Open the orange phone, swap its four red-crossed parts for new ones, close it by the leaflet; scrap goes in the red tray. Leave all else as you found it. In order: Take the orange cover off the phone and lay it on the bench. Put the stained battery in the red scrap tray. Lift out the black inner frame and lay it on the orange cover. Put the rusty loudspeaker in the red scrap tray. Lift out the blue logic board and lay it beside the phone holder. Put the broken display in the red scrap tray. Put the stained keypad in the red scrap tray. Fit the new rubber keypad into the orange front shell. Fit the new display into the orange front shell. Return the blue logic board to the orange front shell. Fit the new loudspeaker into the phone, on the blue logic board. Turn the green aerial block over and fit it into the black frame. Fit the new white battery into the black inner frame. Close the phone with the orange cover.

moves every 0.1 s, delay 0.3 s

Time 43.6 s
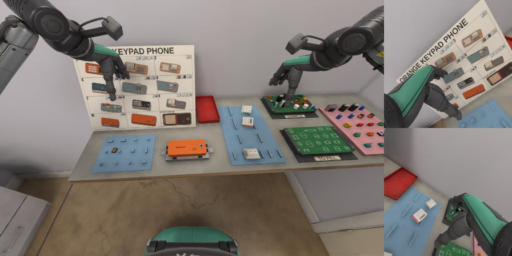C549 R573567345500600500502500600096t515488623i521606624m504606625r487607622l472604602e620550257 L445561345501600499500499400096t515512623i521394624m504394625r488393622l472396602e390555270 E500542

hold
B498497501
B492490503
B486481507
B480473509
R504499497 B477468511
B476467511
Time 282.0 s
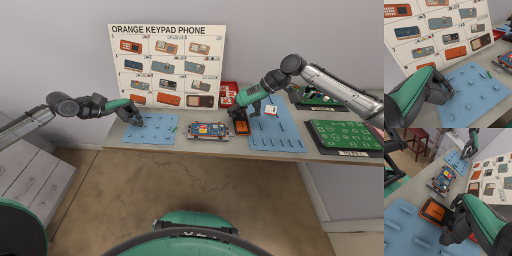C553 R549603338509600499401509507032t516515608i516579609m506544574r490540566l478539559e609554267 L449603333542590490478500403000t515463624i517447626m506456567r490459560l479460554e378557242 E505546

L510483498500506500500
R500500500 L517484498500510500500
L524491497500514500500
L529496497500516500500
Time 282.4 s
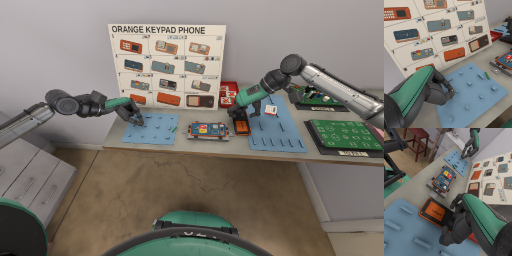C553 R549603338509600499401509507032t516515608i516579609m506544574r490540566l478539559e609554268 L451599333542590489474500404000t515463624i517447626m506456567r490459561l479460555e378557244 E505546

L532498496500517500500
L534499496500518499500
L534499496500518499500
L533499495500518500500
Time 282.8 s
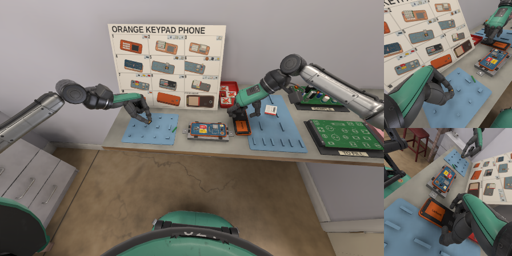C553 R549603338509600499401509507032t516515608i516579609m506544574r490540566l478539559e609554267 L463597331538590479452500412000t515463624i517447626m506456567r490459561l479460555e383565252 E505546

L533500495501518500500
L534500496501517500500
L534500496500517500500
L533499496500518500500
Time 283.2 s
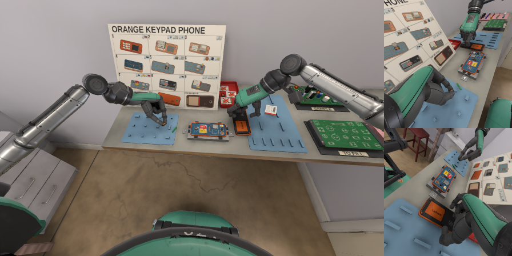C553 R549603338509600499401509507032t516515608i516579609m506544574r490540566l478539559e609554268 L477597329532590470430501429000t515463624i517447626m506456567r490459561l479460555e393572263 E505546

L534499495500518500500
L534500495500517500500
L534500496500517500500
L534499496500517499500
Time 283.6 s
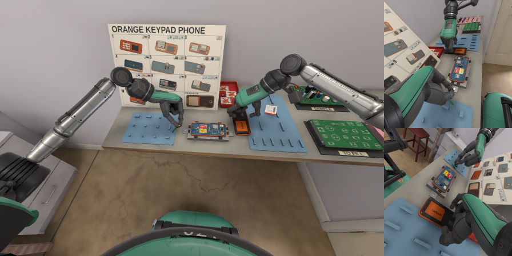C553 R549603338509600499401509507032t516515608i516579609m506544574r490540566l478539559e609554268 L492597327522590462413500450000t515463624i517447626m506456567r490459561l479460555e405576274 E505546

L534499495500517499500
L534500495501518500500
L533500495501517500500
L531499495500516500500
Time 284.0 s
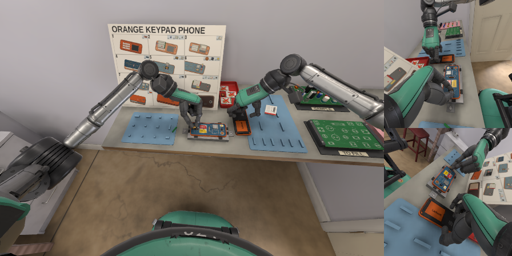C553 R549603338509600499401509507032t516515608i516579609m506544574r490540566l478539559e609554268 L506597324512590458403501474000t515463624i517447626m506456567r490459561l479460555e419576284 E505546

L527499495500514500500
L519499497501510500500
L512500498501506500500
L506500499500503500500
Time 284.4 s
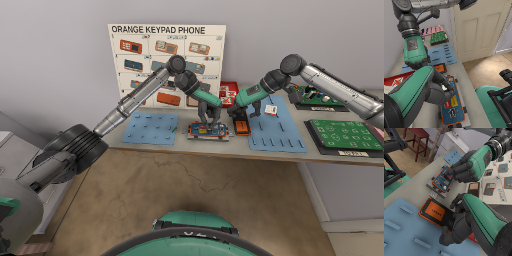C553 R549603338509600499401509507032t516515608i516579609m506544574r490540566l478539559e608554267 L519597322501590456400501498000t515463624i517447626m506456567r490459561l479460555e434574291 E505546

L503500499
hold
hold
hold
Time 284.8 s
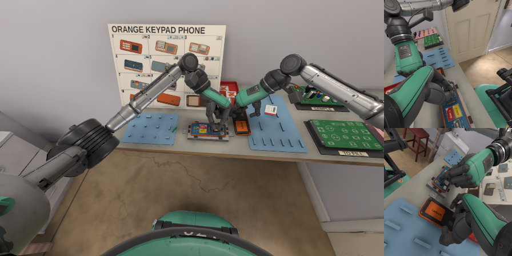C553 R549603338509600499401509507032t516515608i516579609m506544574r490540566l478539559e609554268 L522597322499590456400501504000t515463624i517447626m506456567r490459561l479460555e439572292 E505546

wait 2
L498503500
L497506500
L498505500
L499502500
hold
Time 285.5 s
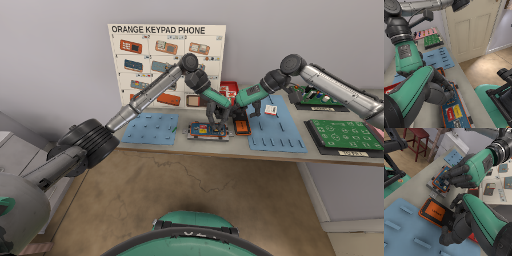C553 R549603338509600499401509507032t516515608i516579609m506544574r490540566l478539559e609554268 L522598322499590456400501504000t515463624i517447626m506456567r490459561l479460555e438573292 E505546

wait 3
L500500500
L499501499
L498501498
L498500498
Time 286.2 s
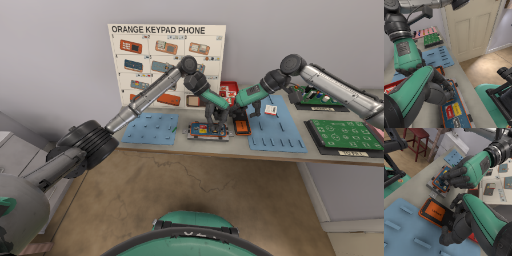C553 R549603338509600499401509507032t516515608i516579609m506544574r490540566l478539559e609554268 L521599322499590456400501504000t515463624i517447626m506456567r490459561l479460555e438573292 E505546

L499500499
L500500501
L500501502
L500501502
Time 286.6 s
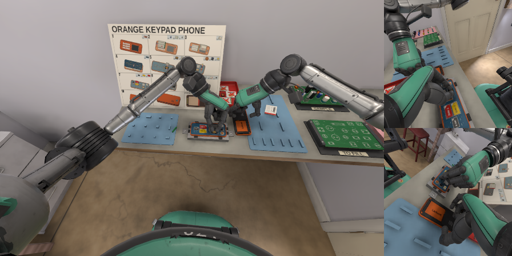C553 R549603338509600499401509507032t516515608i516579609m506544574r490540566l478539559e609554268 L521599321499590456400501504000t515463624i517447626m506456567r490459561l479460555e437574291 E505546

L500500502
L500500502
hold
L501501500
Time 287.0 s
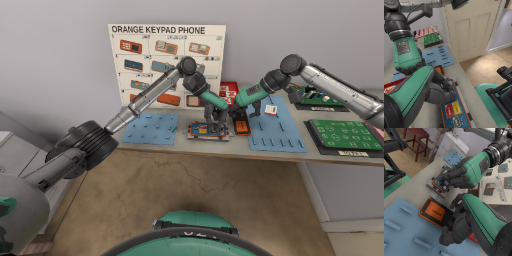C553 R549603338509600499401509507032t516515608i516579609m506544574r490540566l478539559e609554268 L521600322499590456400501504000t516463624i517447626m506456567r490459561l479460555e438573292 E505546

L503500499
L503500499
L503501500
hold
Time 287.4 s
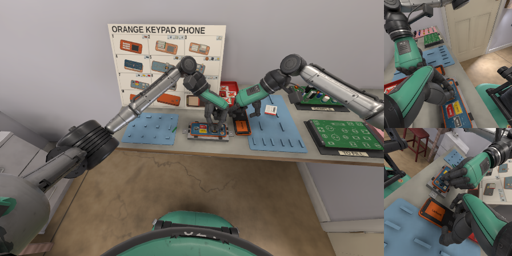C553 R549603338509600499401509507032t516515608i516579609m506544574r490540566l478539559e609554268 L522600322499590456400501504000t516463624i517447626m506456567r490459561l479460555e438573292 E505546

L500500499
hold
L500500498
L500500497
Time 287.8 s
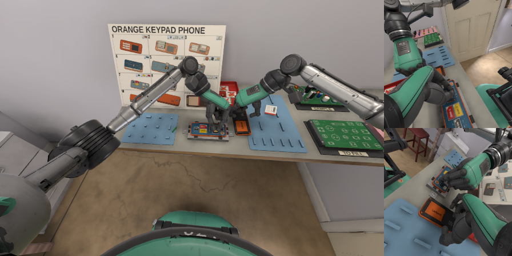C553 R549603338509600499401509507032t516515608i516579609m506544574r490540566l478539559e609554268 L522600322499590457400501504000t516463624i517447626m506456567r490459561l479460555e439573292 E505546

L499500497
L499500498
hold
L499500501
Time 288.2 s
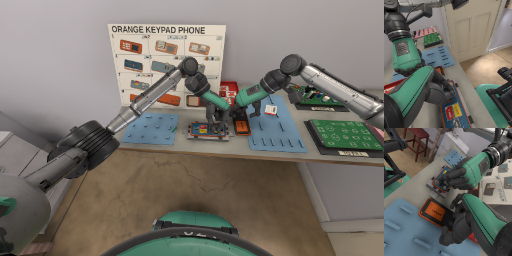C553 R549603338509600499401509507032t516515608i516579609m506544574r490540566l478539559e609554268 L522600321499590456400501504000t515463624i517447626m506456567r490459561l479460555e438574291 E505546

hold
L499500501
hold
hold
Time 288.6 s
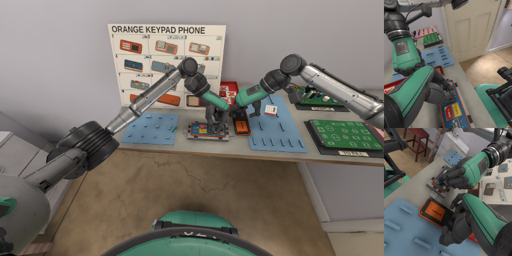C553 R549603338509600499401509507032t516515608i516579609m506544574r490540566l478539559e609554268 L522600322499590456400501504000t515463624i517447626m506456567r490459561l479460555e438574291 E505546

hold
Li500504498m500500501
Lt500498499i500502498m500500502r500500501l500500501
Lt499501500i499497500m500500504r500500502l500500502
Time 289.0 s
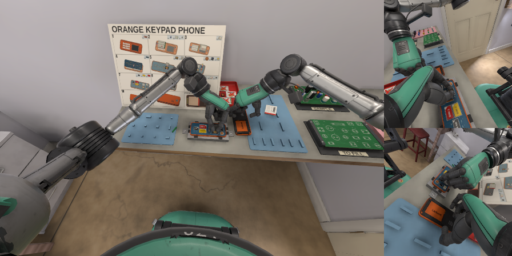C553 R549603338509600499401509507032t516515608i516579609m506544574r490540566l478539559e609554268 L522600322499590456400501504000t516463624i517447626m506456567r490459561l479460555e438573291 E505546

Lt499503500i499494500m500500505r500499504
Lt500504500i499493500m500500505l500500502
Li499495500m500500502r500500502l500500502
Lt500503500m500500501r500501501
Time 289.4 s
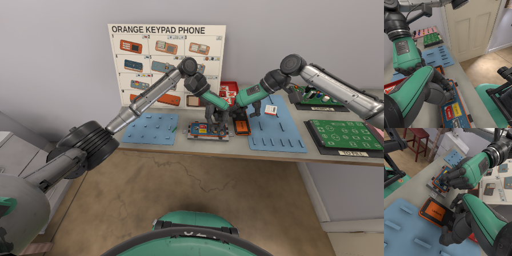C553 R549603338509600499401509507032t516515608i516579609m506544574r490540566l478539559e609554268 L522600322499590456400501504000t515464624i516444625m506456571r490459563l478460556e438573291 E505546

L499497500i500499500r500501501l500500501
L497492500r500501501l500500501
L493484500t500499500
L487479501
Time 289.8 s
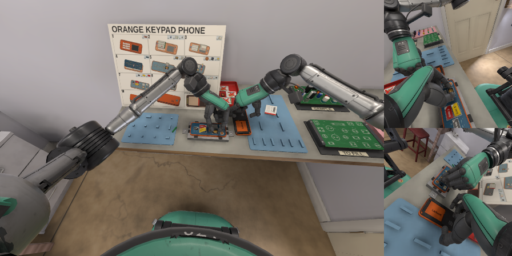C553 R549603338509600499401509507032t516515608i516579609m506544574r490540566l478539559e609554267 L521600322499590456400501504004t515467624i516440625m506456574r490459565l478460558e438573291 E505546

L481480501501495500500l501501501
L477484501502489501500
L475490500502485502500
L474495500503483502500
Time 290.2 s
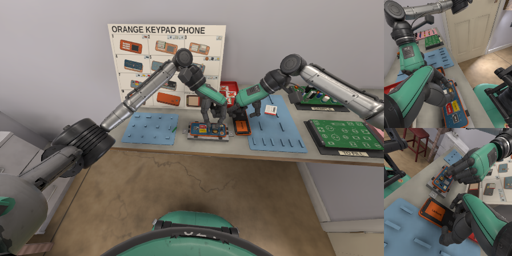C553 R549603338509600499401509507032t516515608i516579609m506544574r490540566l478539559e608554267 L516592322500590457400501501004t515467624i516440625m506456574r490460566l478460559e433572292 E505546

L474498501503482502500
L474498501503482502500
L474497501503482502500
L474498501503482502500
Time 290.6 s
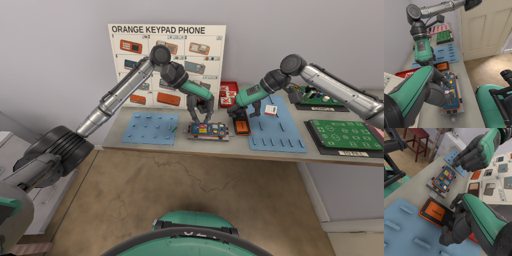C553 R549603338509600499401509507032t516515608i516579609m506544574r490540566l478539559e609554268 L506589323507592462403498477004t515467624i516440625m506456574r490460566l479461560e419574286 E505546

L474498500503482503500
L475498500503482503500
L475498501503482502500
L474498501503482502500
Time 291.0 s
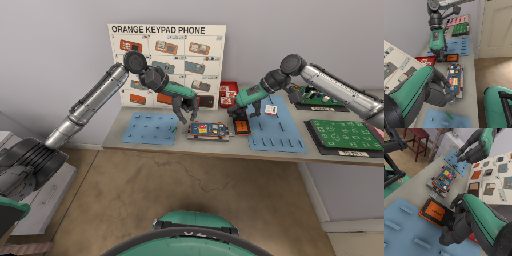C553 R549603338509600499401509507032t516515608i516579609m506544574r490540566l478539559e609554267 L493588324514595471415497448004t515467624i516440625m506456574r490460566l479461560e406573278 E505546

L474498500503482502500
L475498500503482502500
L475498500503482503500
L475498500503482503500
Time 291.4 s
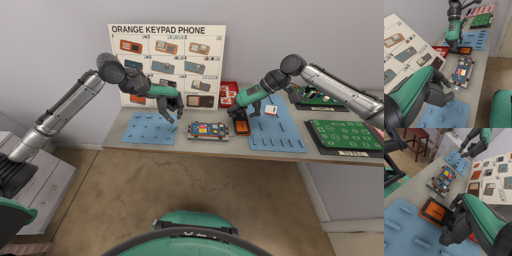C553 R549603338509600499401509507032t516515608i516579609m506544574r490540566l478539559e609554268 L483588324518596479430498429004t515467624i516440625m506456574r490460566l479461560e395570269 E505546

L477498500503483502500
L479498500502485502500
L484498500502489502500
L489499500501492501500
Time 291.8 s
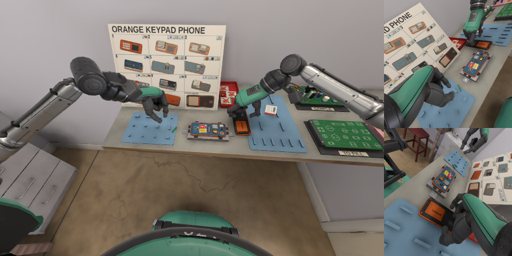C553 R549603338509600499401509507032t516515608i516579609m506544574r490540566l478539559e609554268 L473587325519597488451499413004t515467624i516440625m506456574r490460566l479461560e387565260 E505546

L494500500e495493497
L498500500500499501500
hold
hold
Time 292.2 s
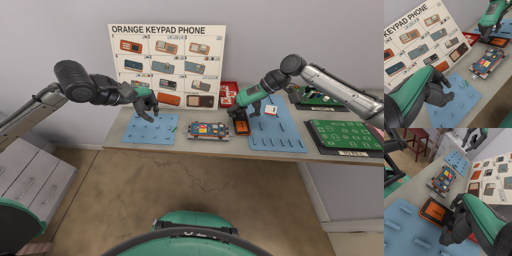C553 R549603338509600499401509507032t516515608i516579609m506544574r490540566l478539559e609554268 L467586325519598492463500407004t515467624i516440625m506456574r490460566l479461560e383561256 E505546

R497500502500499500500t500500499i500499499
R494501504500498500500
R495504503
R499507501
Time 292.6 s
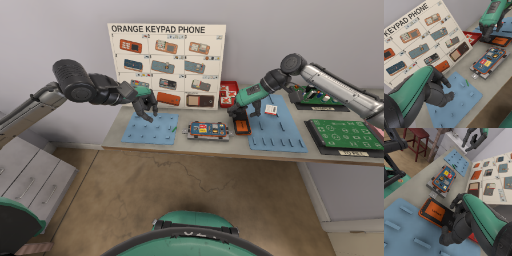C553 R548603339509600499401509506031t516515608i516579609m506544574r490540566l478539559e608554268 L467586325518598493463500407004t515467624i516440625m506456574r490460566l479461560e383561257 E505546

hold
L500499500
hold
R500500500
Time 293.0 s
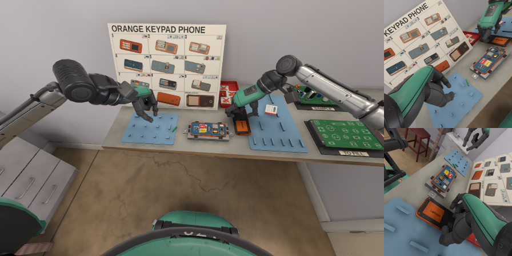C553 R548605339509600499401509505031t516515607i516578608m506544574r490540566l478539559e607555269 L467586325518598493463500407004t515467624i516440625m506456574r490460566l479461560e383561257 E505546

hold
R500502500
R501503500500499499500
R501504500
R500504500
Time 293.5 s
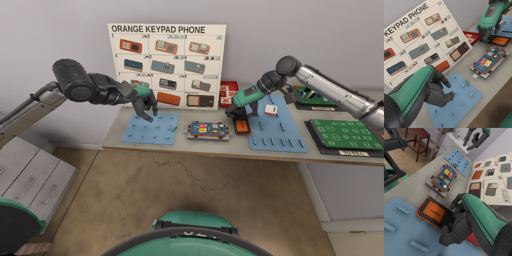C553 R548605340509600499401509505031t516515607i516578608m506544574r490540566l478539559e607555269 L467586325518598493463500407004t515467624i516440625m506456574r490460566l479461560e383561257 E505546

R500505499
R501505499
R500499500i500501500
R500499500
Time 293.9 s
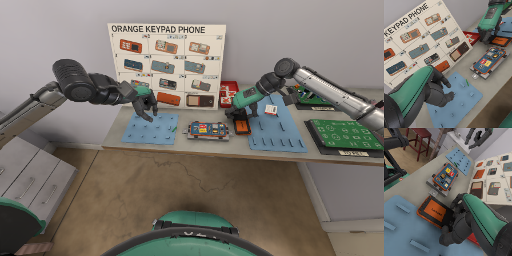C553 R548607340510600500401510504031t516515607i516578608m506544574r490540566l478539559e607556269 L467586325518598493463500407004t515467624i516440625m506456574r490460566l479461560e383561257 E505546

hold
hold
hold
hold
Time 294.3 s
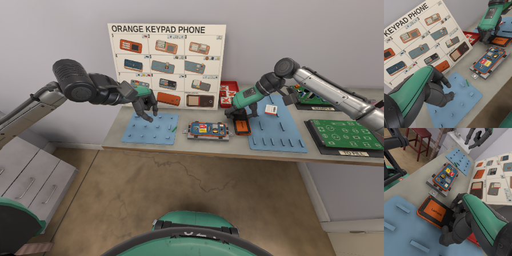C553 R548607340510600499401510504031t516515607i516579608m506544574r490540566l478539559e606556269 L467586325518598492463500407004t515467624i516440625m506456574r490460566l479461560e383561257 E505546

R501500499
R501501499
R501502500501500501500
R500503500
R500500500500500500500
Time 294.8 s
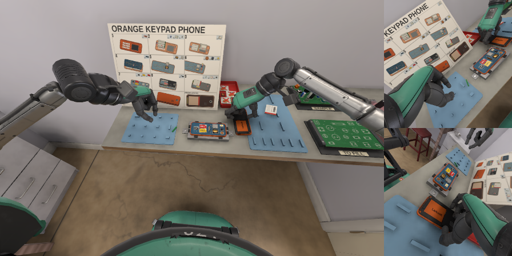C553 R548607339510600499401510504031t516515607i516579608m506544574r490540566l478539559e607556269 L467586325518598493463500407004t515467624i516440625m506456574r490460566l479461560e383561257 E505546

hold
R500500500
hold
hold
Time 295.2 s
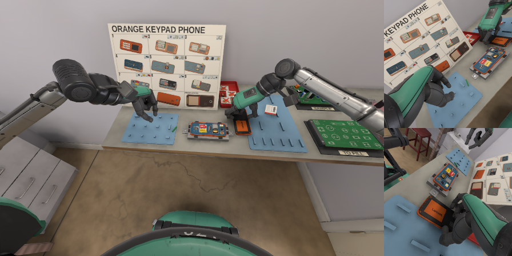C553 R548607339509600500401509504031t516515607i516579608m506544574r490540566l478539559e607556269 L467586325518598493463500407004t515467624i516440625m506456574r490460566l479461560e383561257 E505546

hold
Rt500503499i500496500
Rt501505499i501495500
Ri500499500
Rt500502500i501497499
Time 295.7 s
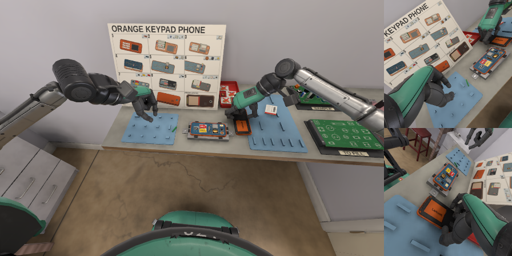C553 R548607339509600500401509504031t516515607i516579608m506544574r490540566l478539559e607556269 L467586325518598493463500407004t515467624i516440625m506456574r490460566l479461560e383561257 E505546

Rt500503500i501495499m500500498r500500498l501501498
Rt500504499i501494498m500500497r500500497
Rt500504499m500500497l501500498
Rt500505499i500495499m500500497r500501498l500500498
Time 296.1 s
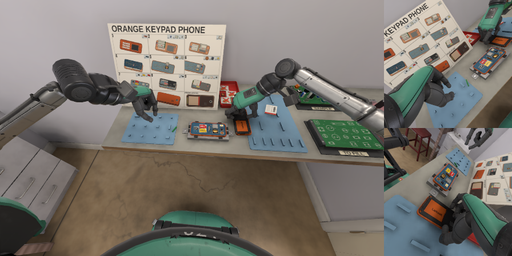C553 R548607339509600500401509504029t516517607i516578608m506544574r490540565l478539559e607556269 L467586325518598493463500407004t515467624i516440625m506456574r490460566l479461560e383561257 E505546

hold
Rt500506499m500500498r500501498
Ri501494499m500500498l500501499
hold
Rt501508498i501492498m500500498r500500498l500501498
hold
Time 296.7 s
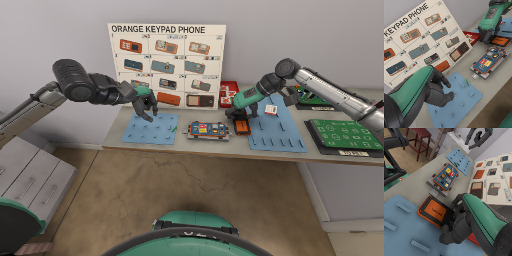C553 R548607339509600500401509504028t516517607i516577607m506544568r490541561l478540555e607556269 L467586325518598493463500407004t515467624i516440625m506456574r490460566l479461560e383561257 E505546

R500497500
R500495500500501500500t500510497i501490497m500501498r500501498l500500499
R499492499500503500500
R497489499500505500500t500511497i502488497m500501498r500501498l500500498
R495482498500508501500
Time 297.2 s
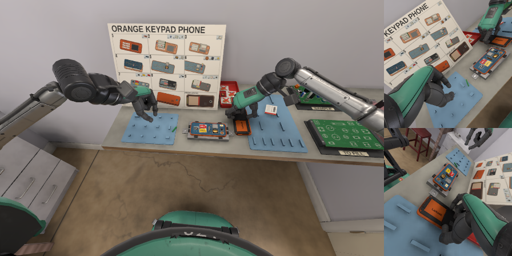C553 R548605339509600500401509505028t517518607i516577608m506544566r490542559l478541553e607556268 L467586325518598493463500407004t515467624i516440625m506456574r490460566l479461560e383561257 E505546

R492478496500512501500
R490481494500516501500t500512497i502487496m500500498r500501499l500501499
R488486494500518501500
R488492494500519501500
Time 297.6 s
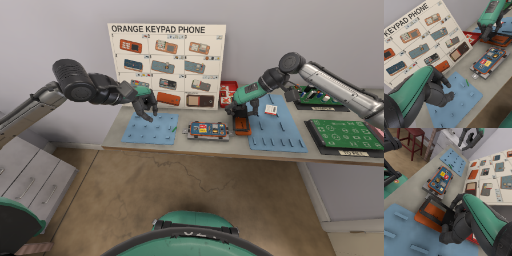C553 R546599338508600499402508517028t517518607i516577608m506545565r490542557l478541552e609554267 L467586325518598493463500407004t515467624i516440625m506456574r490460566l479461560e383561257 E505546

R488496494501519501500
R487499494501519501500
R487499493501519501500
R487499493501519501500
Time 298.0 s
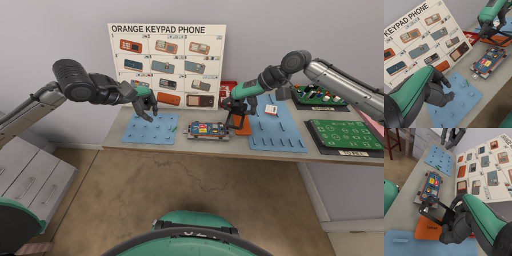C553 R541595336506600497410507544028t517518607i516577608m506545563r490543557l478542551e612553264 L467586325518598493463500407004t515467624i516440625m506456574r490460566l479461560e383561257 E505546

R487499494501519501500
R487500494500519501500
R487500493500519501500e498500503
R486500493501519500500
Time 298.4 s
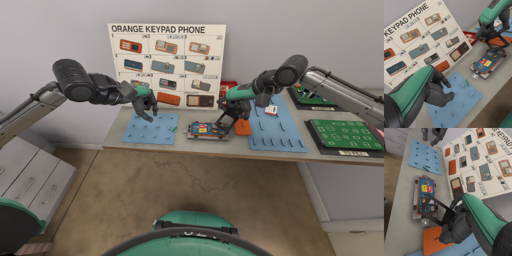C553 R535594333504600497426505567028t517518607i516577608m506545563r490543557l478542551e613553262 L467586325518598493463500407004t515467624i516440625m506456574r490460566l479461560e383561257 E505546

R486499493501519500500
R487499493501519500500
R487500493501519500500
R486501493501519500500
